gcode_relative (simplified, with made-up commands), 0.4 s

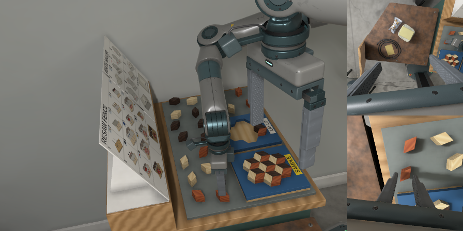R 586 -167 72, -1 0 -100, -50 -86 1, 39. L 647 200 549, 0 0 -100, 0 -100 0, 128. Base. Camera 965 610 955, -26 -79 -56, -91 39 -13

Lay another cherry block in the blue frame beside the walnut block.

T1 G91 G1 X-0.4 Y-0.5 Z0.2
T2 G91 G1 X-0.6 Y-0.6 Z0.3
